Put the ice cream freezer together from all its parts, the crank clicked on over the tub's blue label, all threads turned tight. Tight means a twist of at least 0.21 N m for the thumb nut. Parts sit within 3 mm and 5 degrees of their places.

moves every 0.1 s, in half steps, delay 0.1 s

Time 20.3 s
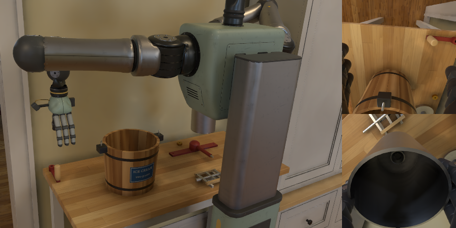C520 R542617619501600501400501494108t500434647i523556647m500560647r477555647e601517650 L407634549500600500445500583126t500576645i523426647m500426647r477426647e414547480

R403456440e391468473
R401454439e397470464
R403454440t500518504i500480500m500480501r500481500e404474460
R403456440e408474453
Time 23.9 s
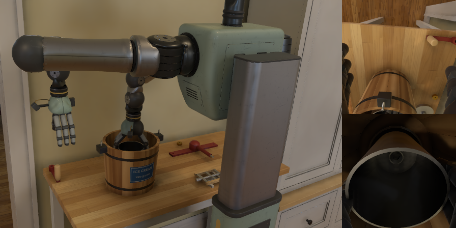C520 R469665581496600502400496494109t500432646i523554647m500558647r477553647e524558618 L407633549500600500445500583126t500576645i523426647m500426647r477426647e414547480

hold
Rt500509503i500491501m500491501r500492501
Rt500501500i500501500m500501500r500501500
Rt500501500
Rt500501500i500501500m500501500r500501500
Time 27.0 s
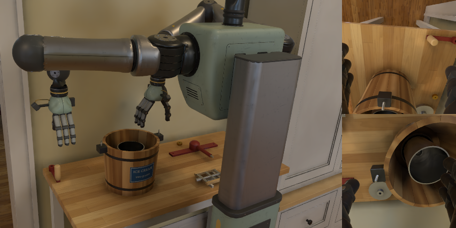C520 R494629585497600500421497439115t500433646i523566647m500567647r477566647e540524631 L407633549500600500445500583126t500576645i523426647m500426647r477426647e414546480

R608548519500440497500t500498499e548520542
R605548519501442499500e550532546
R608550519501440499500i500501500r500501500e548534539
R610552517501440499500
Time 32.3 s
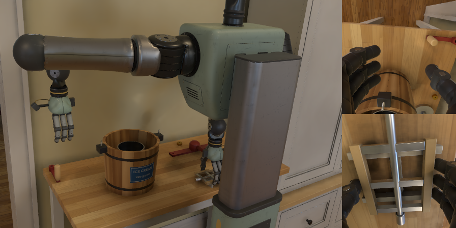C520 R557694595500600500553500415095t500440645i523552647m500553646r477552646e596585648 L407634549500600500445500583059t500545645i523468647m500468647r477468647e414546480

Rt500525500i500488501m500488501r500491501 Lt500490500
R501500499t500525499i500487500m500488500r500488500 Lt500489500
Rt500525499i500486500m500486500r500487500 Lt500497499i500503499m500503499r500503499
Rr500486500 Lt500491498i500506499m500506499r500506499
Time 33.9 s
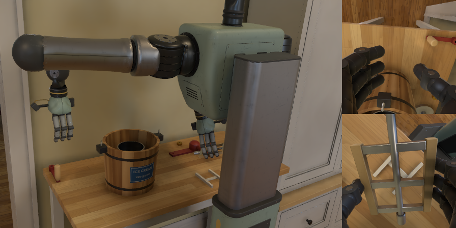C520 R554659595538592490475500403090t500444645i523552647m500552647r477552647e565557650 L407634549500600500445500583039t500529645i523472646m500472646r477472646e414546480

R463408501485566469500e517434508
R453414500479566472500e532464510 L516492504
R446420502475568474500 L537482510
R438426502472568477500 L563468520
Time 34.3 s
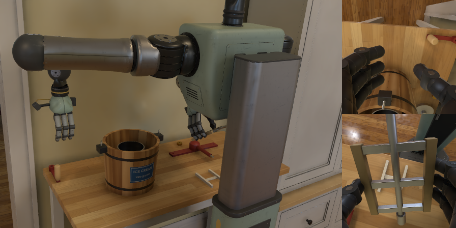C520 R545640595544579458432500427090t500444645i523552647m500552647r477552647e569543652 L409633550500600500445500583039t500529645i523472646m500472646r477472646e414546480

R436434501472566480500 L586456528
R429442500470566486500 L600450533501500501500
R425450499467566489500 L603448533e496434557
R423458497466564493500 L602450532e501420566
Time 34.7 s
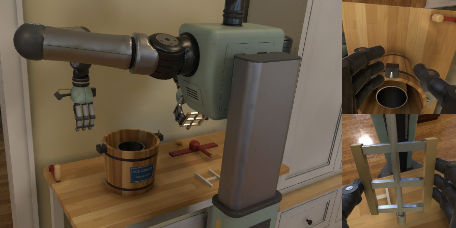C520 R529627594524562425405500469090t500444645i523552647m500552647r477552647e579547655 L427624556500600500445499583039t500529645i523472646m500472646r477472646e413540486

R419462496465566497500 L602448532e509416576
R419466496466566501500 L596454529499486499500e510432575
R418470495466568507500 L583460525501458499500e514444565
R416478493468568511500 L573466521501440499500e518444557
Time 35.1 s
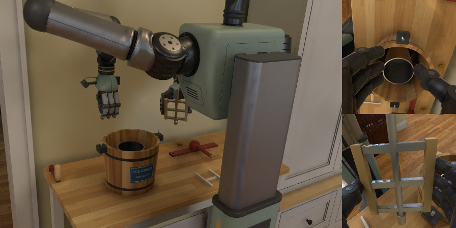C520 R510618593485540410401501517090t500444645i523552647m500552647r477552647e594562655 L448614563499600500438500579039t500529645i523472646m500472646r477472646e414523501

R413486490468568514500 L569468520501434499500e522446556
R419506490471566519500 L566470520503432500500e522458556
R426534491471570522500 L566470523503430500500e522464556
R449552493477564522500 L569470523501432499500e523466557
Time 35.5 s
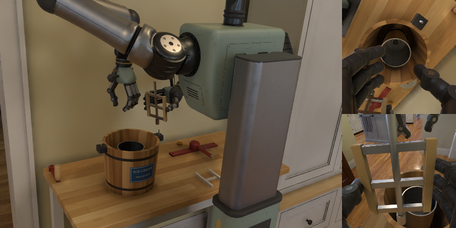C520 R491618592439516422421500561090t500444645i523552647m500552647r477552647e610584648 L463607568499600500408499540039t500529645i523472646m500472646r477472646e418512513

R479558494482552519500 L570472521501432499500e528468558
R498540496491534513500 L570474521501432499500e529470557
R503520494496516507500 L569476523501432499500e532472557
L569482523503434500500e535476560
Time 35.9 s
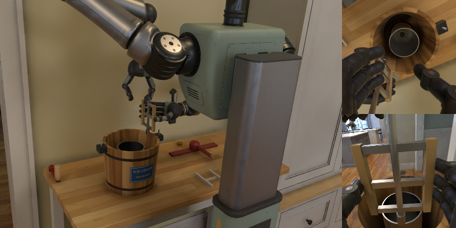C520 R486628592417500444444501583090t500444645i523552647m500552647r477552647e619601635 L478601573500600500401500490039t500529645i523472646m500472646r477472646e425504526

L569492523503432500500e539482566
L559510516501444499500e531498561
L540532510501466499500e518514555
L519534504501486499500e506520535
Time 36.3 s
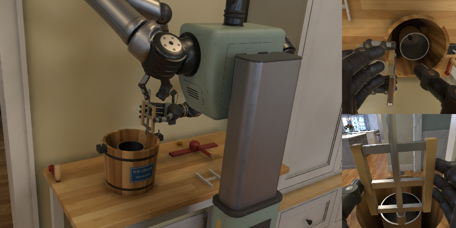C520 R486628592417500445445500583090t500444645i523552647m500552647r477552647e620602634 L491601577499600500414499448039t500529645i523472646m500472646r477472646e433500539

R500498497 L506518500e498512514
hold
hold
hold
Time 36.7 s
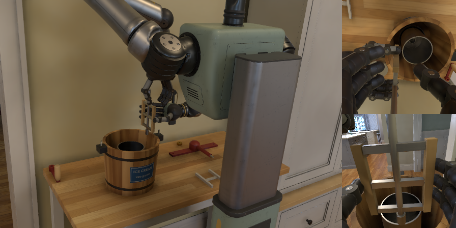C520 R486628592416500445445500584090t500444645i523552647m500552647r477552647e620602634 L492605578500600500416500445039t500529645i523472646m500472646r477472646e434503544

hold
L500498497
R499496499 L497498497
hold
hold
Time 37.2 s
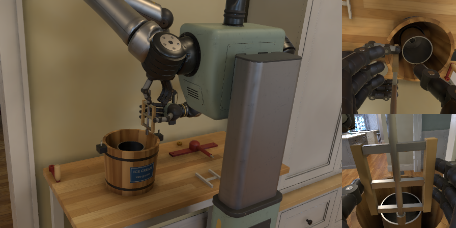C520 R486628592416500445445500584090t500444645i523552647m500552647r477552647e620602634 L492605578500600500416500445039t500529645i523472646m500472646r477472646e434503544

R501498496
hold
L500500500
L493506510
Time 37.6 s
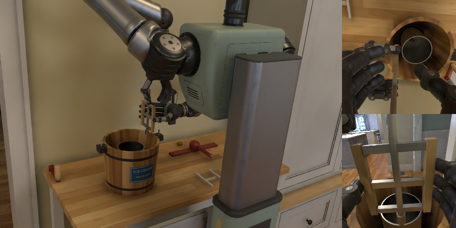C520 R486628592416500445445500584090t500444645i523552647m500552647r477552647e619602634 L492605578500600500416500445039t500529645i523472646m500472646r477472646e434503544

L485514525
L477522539
L475526545500498500500
L478526542
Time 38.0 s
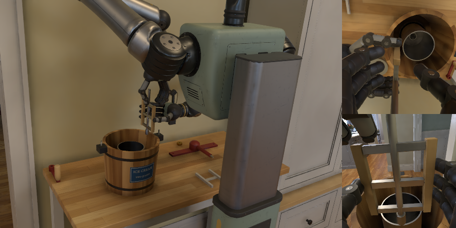C520 R486628592416500445445500584090t500444645i523552647m500552647r477552647e619602634 L489608583500600500416500445039t500529645i523472646m500472646r477472646e433506546

L483526533e499516516
L488522522503500500500e500512511
L493516513
L496506504
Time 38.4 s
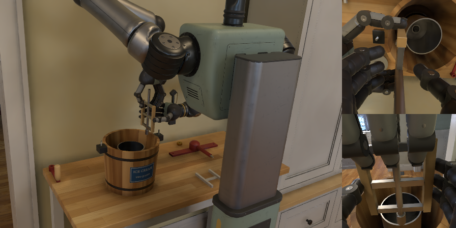C520 R486628592416500445445500584090t500444645i523552647m500552647r477552647e620602634 L484614592500600501417501445039t500529645i523472646m500472646r477472646e433510549

hold
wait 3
Lt500499500i500501500m500501500r500501500
Lt500496500i500505500m500505500r500505500
hold
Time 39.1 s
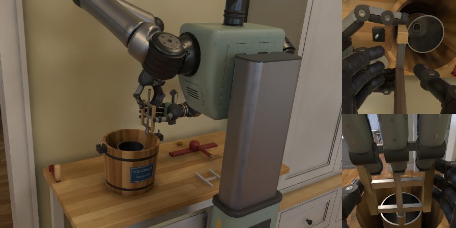C520 R486628592416500445445500584090t500444645i523552647m500552647r477552647e620602634 L484615592500600501417501445039t500529645i523472646m500472646r477472646e433510550

Lt500496500i500505500m500505500r500505500
Lt500496500i500505500m500505500r500505500
Lt500496500i500504500m500504500r500504500
Lt500496500i500505500m500505500r500505500
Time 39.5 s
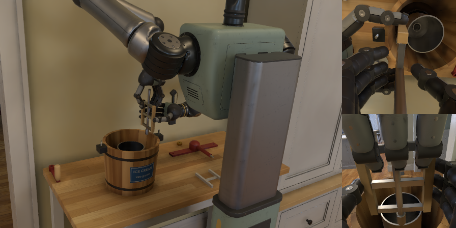C520 R486628592416500445445500584090t500444645i523552647m500552647r477552647e620602634 L484615592500600501417501445029t500525645i523478646m500478646r477478646e433510550

Lt500496500i500505500m500505500r500505500
Lt500496500
Lt500496500i500505500m500505500r500505500
Lt500496500i500505500m500505500r500505500
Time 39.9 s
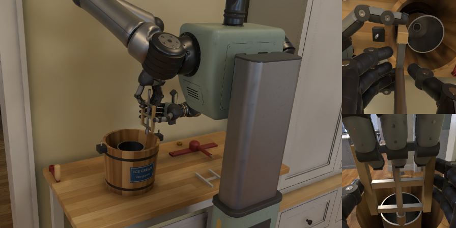C520 R486628592417500445445500583090t500444645i523552647m500552647r477552647e620602634 L484615592500600501417501445019t500521644i523484646m500484646r477484646e433510550

Lt500496500i500505500m500505500r500505500
Lt500496500i500505500m500505500r500505500
Lt500496500i500505500m500505500r500505500
Lt500496500i500505500m500505500r500505500
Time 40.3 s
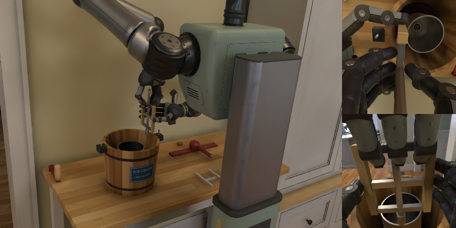C520 R486628592416500445445500583090t500444645i523552647m500552647r477552647e620602634 L484615592500600501417501445009t500516644i523489647m500489647r477489647e433510550

L500500497t500496500i500505500m500501500r500505500
Lt500501500i500501500m500501500r500501500
Lt500495498i500502498m500504498r500502498
Lt500489495i500505497m500508497r500505497
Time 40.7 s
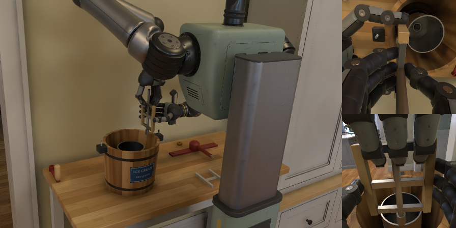C520 R486628592417500445445500583090t500444645i523551647m500552647r477552647e619602634 L484615592500600501417501445005t500514645i523493647m500491647r477493647e433510550

Lt500485493i500507496m500509496r500507496
Lt500487494r500507497
Li500507497m500509496
hold
Li500506498
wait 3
L503496497
hold
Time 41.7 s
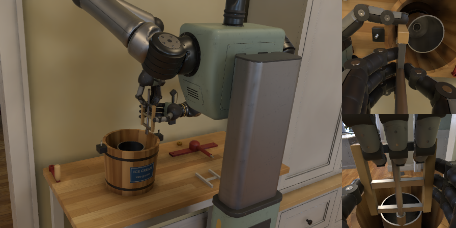C520 R486628592417500445445500583090t500444645i523551647m500552647r477552647e619602634 L484615592500600501417501445001t500511644i523494646m500492646r477494646e433511550

L501496496
Rt500526500 L501496496
hold
hold
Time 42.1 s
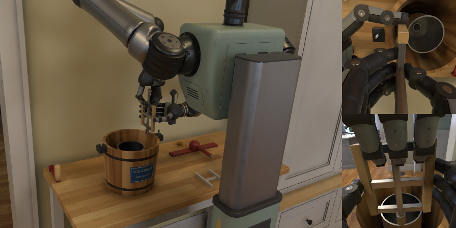C520 R486628592417500445445500583090t500443645i523551647m500551647r477551647e620602634 L484615592500600501417501445001t500511644i523494646m500492646r477494646e433510550

Rt500513501i500493500m500493500r500494500
R500498500t500501500i500500501m500500501r500500501
Rt500499500i500501500m500501500r500501500
Ri500501500m500501500r500501500
Ri500501500m500501500r500501500
R506498500t500500501i500502500m500502500r500501500
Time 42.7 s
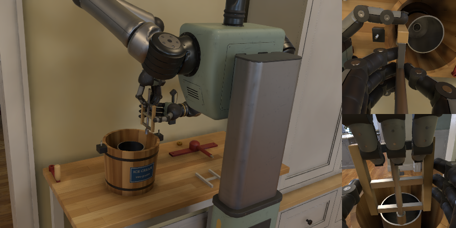C520 R486628592416500445445500584094t500440645i523552647m500553647r477553647e620602634 L484615592500600501417501445001t500511644i523494646m500492646r477495645e433510550

R533498517t500496500i500505500m500505500r500505500
R562500539t500494500i500509500m500508500r500508500
R577502547t500492500i500511500m500511500r500511500
R574500547501498499500t500494500 L503496497500502500500
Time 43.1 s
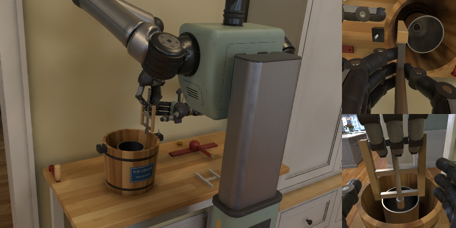C520 R495628598416500445445500584105t500437645i523559647m500559647r477559647e626598634 L484615592500600501417501445001t500511644i523494646m500492646r477495645e433510550

R551496539508490491500t500497500i500504499 L495496493500516500500
R525492534515480481500 L488496486500534500500
R517488540524468471500 L479496481499554501500
R520488549533460465500i500501500 L475494477499566501500m500510496r500504498e491488475
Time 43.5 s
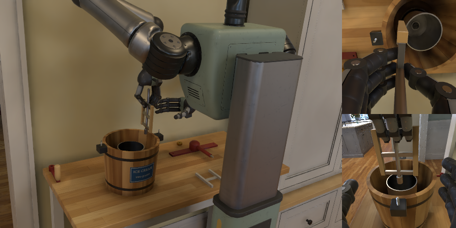C520 R505627607423512437437500578115t500433645i523565647m500565647r477565647e633589637 L483615591500600501408501461001t500511644i523494646m500492646r477495645e432510548

R522486553537458466500 L476492475497570500500e489488471
R525484556543456466500 L479492472497574500500e488492469
R526484551546456469500t500501500 L481492474500574500500e488494469
R526484551547454473500 L478492474500574500500e488494469
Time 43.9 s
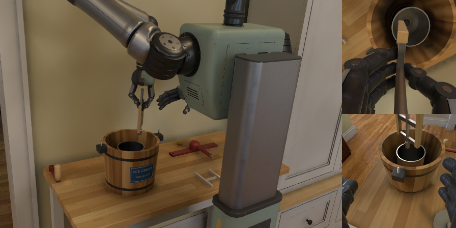C520 R511626619451548427416499555115t500432645i523566647m500565647r477565647e620572650 L478614586500600500401500513001t500511644i523494646m500493646r477495645e429508542

R525486550549454477500 L478496474499572501500e489496474
R525486550552456480500e406394519 L478500474497572500500e491500475
R524488547553456484500e421382506 L481504477497572500500e491502478
R527488550555456488500e429374494 L482512478499570501500e488508483
